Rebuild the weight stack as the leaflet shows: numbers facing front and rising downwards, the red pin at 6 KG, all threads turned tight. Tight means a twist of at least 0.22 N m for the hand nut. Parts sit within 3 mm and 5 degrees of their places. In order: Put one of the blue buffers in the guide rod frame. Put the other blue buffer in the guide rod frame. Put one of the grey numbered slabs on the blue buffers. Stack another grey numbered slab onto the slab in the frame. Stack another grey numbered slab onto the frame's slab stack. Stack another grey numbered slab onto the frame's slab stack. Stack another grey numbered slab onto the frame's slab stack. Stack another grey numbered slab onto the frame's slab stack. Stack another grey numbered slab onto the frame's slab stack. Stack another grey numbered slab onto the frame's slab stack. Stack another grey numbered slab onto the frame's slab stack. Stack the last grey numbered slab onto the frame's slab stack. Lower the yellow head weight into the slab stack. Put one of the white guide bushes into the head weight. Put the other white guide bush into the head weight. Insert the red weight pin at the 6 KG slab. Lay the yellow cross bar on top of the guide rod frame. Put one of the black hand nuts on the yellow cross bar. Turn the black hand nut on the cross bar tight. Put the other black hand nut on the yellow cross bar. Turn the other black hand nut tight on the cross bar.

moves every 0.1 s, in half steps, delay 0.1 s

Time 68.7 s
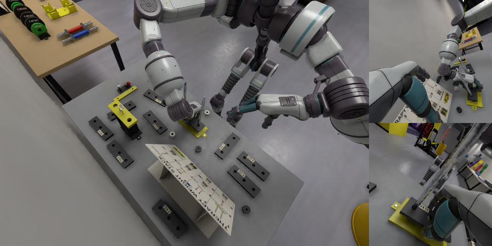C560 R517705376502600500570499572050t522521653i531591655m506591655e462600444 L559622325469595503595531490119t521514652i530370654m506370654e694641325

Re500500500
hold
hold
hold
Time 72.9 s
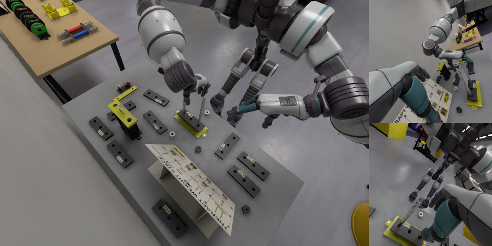C560 R517656376502600500570498572067t525516654i530604655m506602655e463574454 L560622326469595503595531490119t521514652i530370654m506370654e694641325

Rt560575461i506557476m500567486
Rt523584446i506548471m500567472
R498500509t495582444m501544473
Rt472570459i502513488
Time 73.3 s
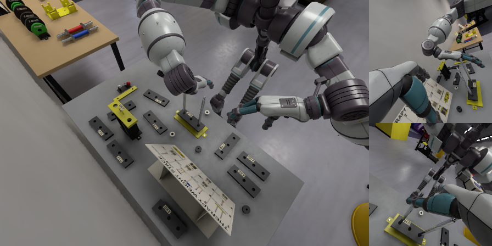C560 R515657374503600500567498574084t609570620i536669628m506678637e463574452 L559623324470595504595531490119t521514652i530370654m506370654e694641325

Rt472539482i499500500m500503496
Rt485499507i492473523m499472520
Rt489474518i487433536m499415525
Rt475457517i491401527m501379486
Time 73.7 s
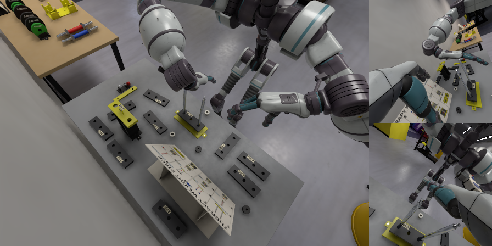C560 R518655377503600500569498573024t579620598i532660637m506670642e463574454 L561621327469595503595531490119t521514652i530370654m506370654e694641325

Rt462447502i497415508m503403449
Rt466457492i502449496m502455447
Rt478470495i501483496
Rt489489496m501497491
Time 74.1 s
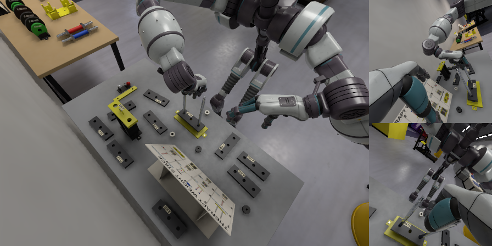C560 R516656376502600500570498572000t541562607i525565655m508555601e463574453 L559622326469595504595531490119t521514652i530370654m506370654e694641325

Rt493498494m500499494
R497492497500508500500t497501496i500498499
R488476495500522500500t497501496i500499500
R466458491500538500500e491480536
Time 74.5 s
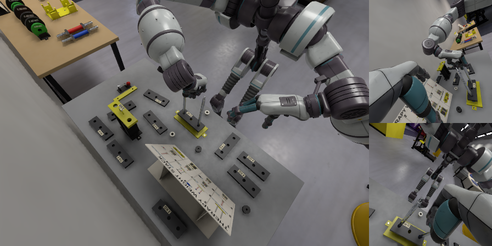C560 R517655376502600500573499569000t531553603i526560654m508554593e462574454 L560622325469595504595531490119t521514652i530370654m506370654e694641325

R437448482500554500500e479498552
R412450477500562500500t500502498i500499500e471516560
R394460476500562500500
R385470474498560501500t500501499e472532556
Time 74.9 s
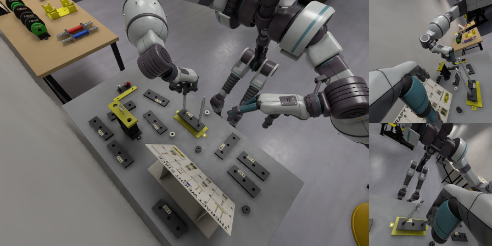C560 R502644372501600500594499535000t530554601i526560654m508554593e459573464 L560622326469595503595531490119t521514652i530370654m506370654e694641325

R381478477498560501500e476528548
R379488482498558501500e483514544
R379490484498556501500e489504543
R380500488498556501500e489508534
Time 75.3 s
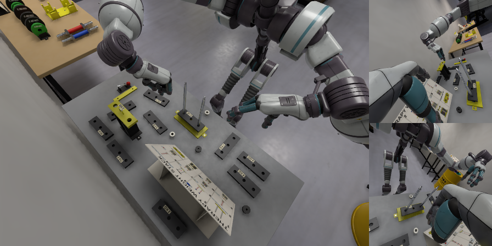C560 R476640367501600499600499492000t530555600i526559653m508554593e454577474 L559622326469595503595531490119t521514652i530370654m506370654e694641325

R379506490499554502500e484530533
R378514493499552502500
R377522497501554502500
R379524499499554502500e492514525
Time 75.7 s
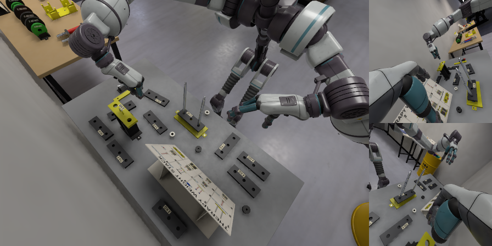C560 R450642365501600500588499453000t530555600i526559654m508554593e451583481 L559622326469595503595531490119t521514652i530370654m506370654e694641326

R382528502499552502500e495508520
R383534506499550502500e494514516
R384540508499550502500e494520516
R386544509499550502500e495516512
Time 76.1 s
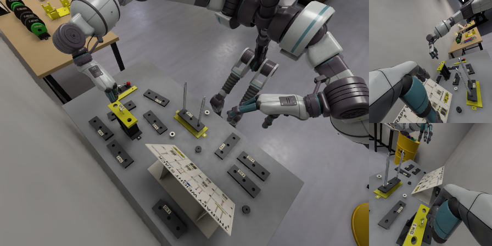C560 R425648365501600500564499423000t530555600i526559654m508554593e450586484 L560622326469595503595531490119t521514652i530370654m506370654e694641325

R389554512501550504500
R391554512499550504500
R394562515499550504500e496528507
R400570520499550502500e497522505
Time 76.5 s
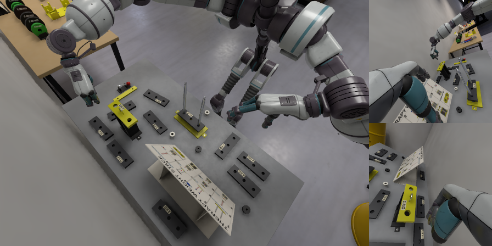C560 R401659368501600500531500405000t530555600i526559654m508554593e449591485 L560622326469595503595531490119t521514652i530370654m506370654e694641325

R404574521499550502500e496526499
R410582521501550504500e494546502
R416590519501550504500e496550499
R428592518499548504500e497536497
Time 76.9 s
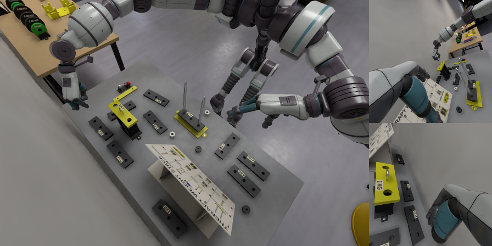C560 R381675372502600500494501400000t530555600i526559654m508554593e448599484 L560622326469595503595531490119t521514652i530370654m506370654e694641325

R444594516499546504500e501524496
R464584512499538504500
R481566505499528502500
R494540500501516502500
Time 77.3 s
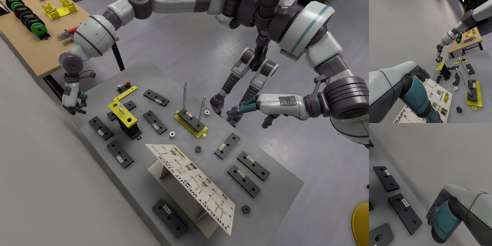C560 R370693376501600500464500407000t530555600i526559654m508554593e448606482 L559622326469595503595531490119t521514652i530370654m506370654e694641325

R502520499
hold
R502500499501500502500
hold
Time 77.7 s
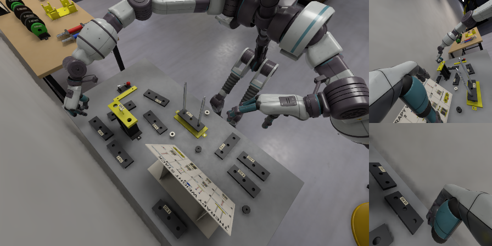C560 R369697376501600500459500409000t530555600i526559654m508554593e448607482 L560622326469595503595531490119t521514652i530370654m506370654e694641325

hold
hold
R516518498
R532534495
R532548495
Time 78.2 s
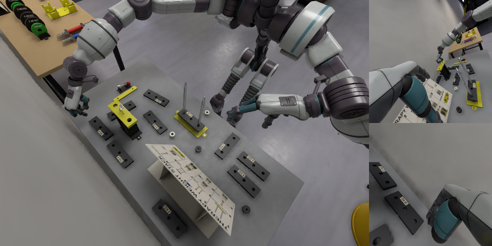C560 R370698375500600500459500409000t530555600i526559654m508554593e448607482 L559622326469595503595531490119t521514652i530370654m506370654e694641325

R520550497
R510548497
R501536498
R500528500
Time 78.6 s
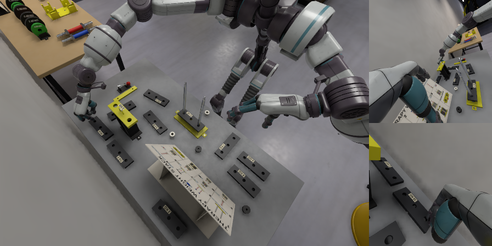C560 R375709375500600500459500409000t530555600i526559654m508554593e448611482 L560622326469595503595531490119t521514652i530370654m506370654e694641325

R500520500
R502512501
hold
hold
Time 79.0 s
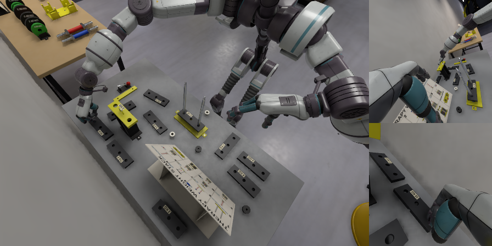C560 R375713375500600500459500409000t530555600i526559654m508554593e448614481 L560622326469595503595531490119t521514652i530370654m506370654e694641325

hold
R500504500i500499500
R500506500
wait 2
R484506509
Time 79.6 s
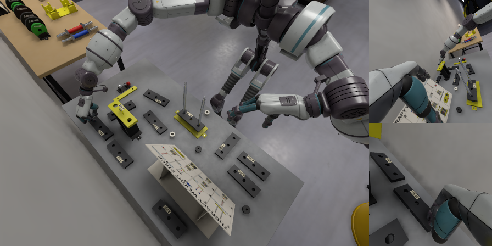C560 R375713375500600500459500409000t530554600i526560654m508554593e448614481 L560622326469595503595531490119t521514652i530370654m506370654e694641325

R468506517
R457504525
R454504528e504518493
R450506529
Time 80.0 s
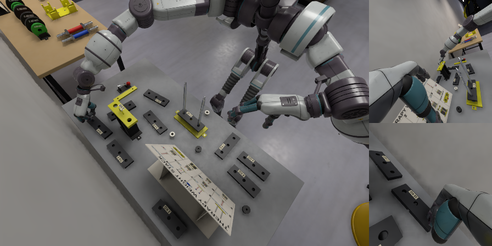C560 R371713377501600500460500408000t530554600i526559653m508554593e448618481 L560622325469595503595531490119t521514652i530370654m506370654e694641325

R451504526i500501500
R457504525
R462502521
R473482516i499502501
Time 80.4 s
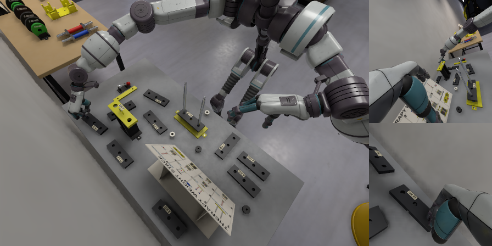C560 R362713381501600500460500409000t530554600i526559653m508554593e449623477 L560622326469595503595531490119t521514652i530370654m506370654e694641325

R486458508
R495432504
R501424502i500499500e493442521
R502434499e496452516
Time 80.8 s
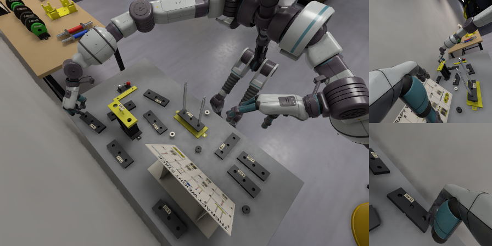C560 R359706383500600500459500409000t530555600i526561654m508554593e449619479 L559622326469595503595531490119t521514652i530370654m506370654e694641325

R500454500e499468511
R498480501e499490504
Re500498500
hold
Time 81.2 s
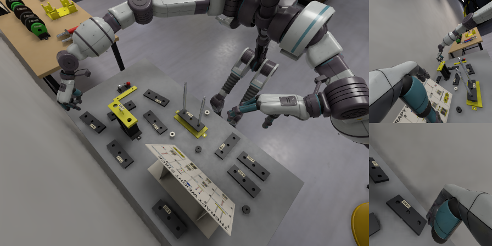C560 R359695383500600500459500409000t530554600i526560654m508554593e448612481 L560622326469595503595531490119t521514652i530370654m506370654e694641325

hold
hold
R502500499
R504488501500502500500
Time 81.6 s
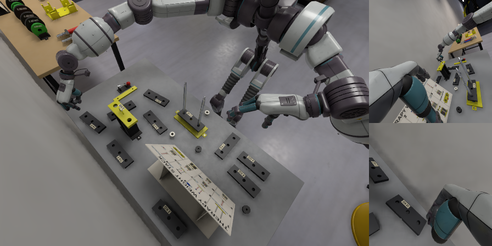C560 R359695383500600500459500409000t530554600i526560654m508554593e448612481 L560622326469595503595531490119t521514652i530370654m506370654e694641325

R510462506500504500500
R520432511498506501500
R532408518498508501500e497414563
R541394522500508500500e501416570
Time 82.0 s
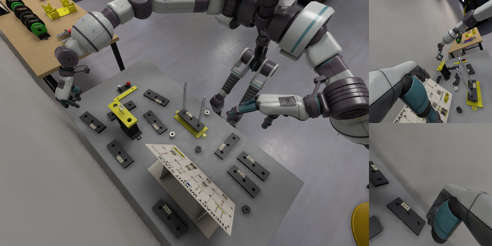C560 R361688384500600500457500410000t530554600i526560654m508554593e447605487 L559622325469595504595531490119t521514652i530370654m506370654e694641325

R546388524500508500500e505428576 Le504496501
R546388524499508498500e507444575
R546390524499508498500e511446570
R546386522499508498500
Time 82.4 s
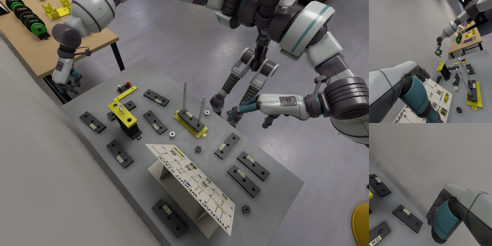C560 R370664389499600499451499413000t530554600i526560654m508554593e448589504 L560622326469595504595531490119t521514652i530370654m506370654e694641325

R546388522499508498500e514458556
R546392522499508498500e513470553
R543400521502508499500e512474542
R534414517502508499500e509484533
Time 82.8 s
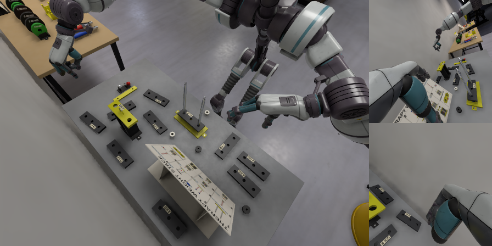C560 R380640394499600498446498416000t530554600i526560654m508554593e451579517 L560622326469595504595531490119t521514652i530370654m506370654e694641325

R525438514501508498500e506492521
R513464509501506498500
R505484503
hold
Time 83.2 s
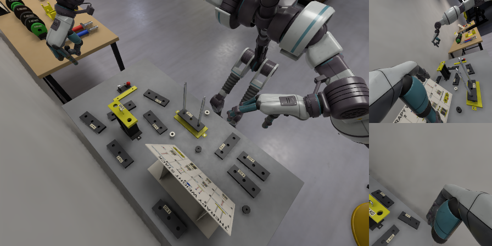C560 R386626398499600499441498419000t530554600i526560654m508554593e452577522 L560622326469595504595531490119t521514652i530370654m506370654e694641325

R499502498500500500500
hold
R500500500
Rt500501502i500504501m500500501
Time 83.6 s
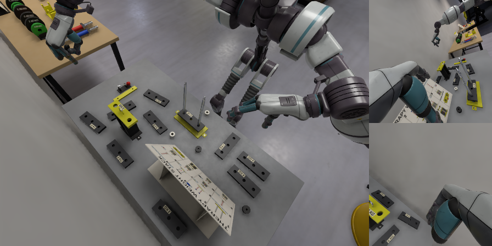C560 R386626397499600499441498419000t530554600i526560654m508554593e453577522 L559622326469595503595531490119t521514652i530370654m506370654e694641325

Rt499499519i498521505m499502514
Rt496480545i497542505m498515539
Rt493445550i502555501m498551555
Rt494439531i504549496m498565544
Rt496455508i506530495m499552520
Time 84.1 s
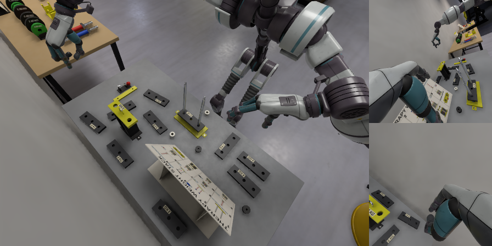C560 R386626397499600499441498419031t525534645i524600659m506571635e452577522 L559622326469595503595531490119t521514652i530370654m506370654e694641325

Rt498478498m500527502
Rm500514500
Rt500496499m500509500
hold
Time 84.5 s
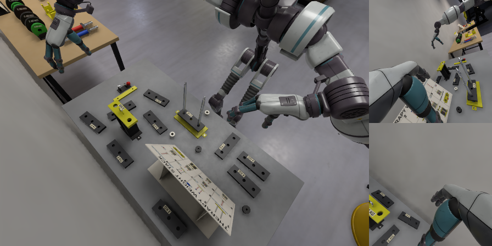C560 R386626397499600499441498419119t521488652i530629654m506626654e452577522 L560622326469595503595531490119t521514652i530370654m506370654e694641325

hold
hold
B501500500
B509500500
B524500500
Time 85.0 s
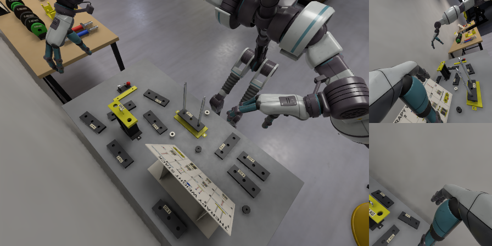C560 R386626397499600499441498419119t521486652i530630653m505630655e452577522 L559622326469595503595531490119t521514652i530370654m506370654e694641325

B540500500
B549500500
B550499500
B542499500
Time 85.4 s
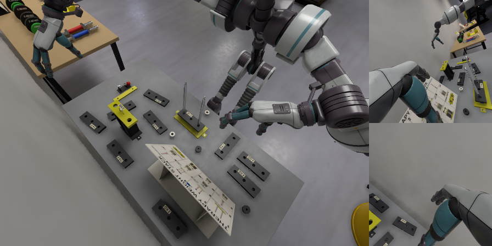C560 R376625387498600498441498419119t521486652i530630653m505630655e442577512 L550621316469595503595531490119t521514652i530370654m506370654e684640315

B528500500
hold
hold
hold
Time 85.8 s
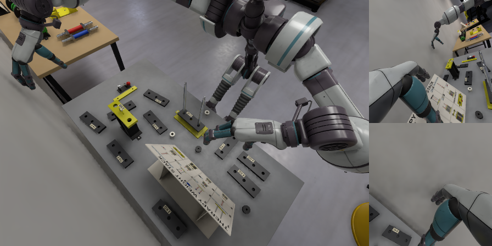C560 R365627377499600499441499419119t521486652i530630653m505631655e433577502 L539623305470595504595530490119t521514652i530370654m506370654e674641305

hold
hold
hold
hold
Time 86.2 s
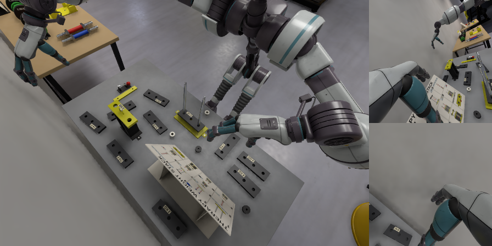C560 R367625378499600499441498419119t521486652i530630653m505631655e434577503 L541622307469595503595531490119t521514652i530370654m506370654e676641306

hold
hold
hold
R498518499t500502500i500494501m500498499
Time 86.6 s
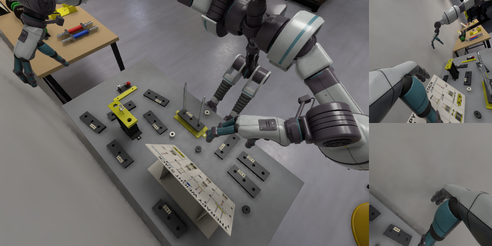C560 R367625378499600499441498419119t521486652i530630653m505631655e434577503 L541622306469595503595531490119t521514652i530370654m506370654e675641306

R498540499t500505501i500491501m500494499
R498572501t500508501i500489501m500491500
R499594502t500509501i500490500m500490500e493528504
R501616502t500510500i500490500m500489500e492532502
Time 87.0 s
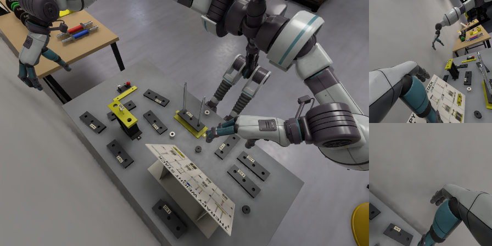C560 R367634378499600499441498419111t522491653i530620655m506625654e433580503 L541622306469595503595531490119t521514652i530370654m506370654e675641306

R500624500t500511500i500490500m500489500e492538500
R500630500t500511500i500490500m500489500e491542496
R500626500t500511500i500495500m500490500e490544493
R500628500t500505500i500496500m500495500e490544486
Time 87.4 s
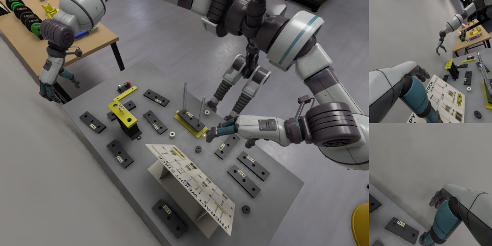C560 R367660378499600499441499419084t522505653i530607655m506611654e431588503 L541622306469595503595531490119t521514652i530370654m506370654e675641306

R501630502t500504500m500496500e490540480
R501622502t500503500i500497500m500499500e492540479
R498606501t500512500i500492500m500496500e494546485
R499586502t499500500i500499500m500499500e494556493
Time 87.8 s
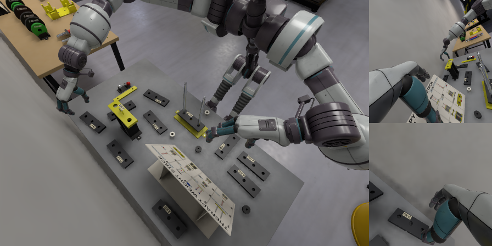C560 R367687378499600499441499419072t522512653i530603655m506604654e429596499 L540622306469595503595531490119t521514652i530370654m506370654e675641306

R501560502t500498500i500503500
R501532502
Rt500498500i500502500
hold
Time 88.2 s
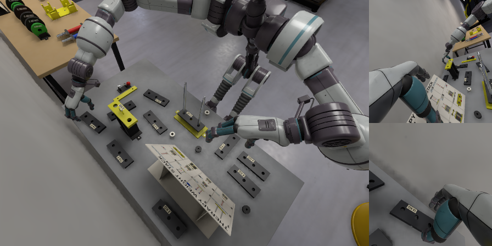C560 R367701379499600499441498419069t521513653i530603655m506603654e428605498 L540622306469595503595531490119t521514652i530370654m506370654e675641306

hold
hold
hold
hold
R515512487
